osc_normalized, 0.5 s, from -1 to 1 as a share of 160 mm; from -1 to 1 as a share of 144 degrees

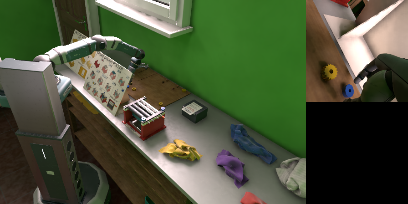R 464 -354 897, 9 19 -98, -90 43 1, 23, tips 15 20 125, 15 73 126, 6 44 74. Base. Camera -1051 -747 1890, 80 11 -59, 15 -99 2

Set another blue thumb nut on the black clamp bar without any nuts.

[0.000, -0.003, -0.053, 0.000, 0.000, 0.000, 0.56, 0.000, 0.023, 0.000, 0.000, -0.021, 0.000, 0.000, 0.000, 0.000, 0.000, 0.000, 0.000]
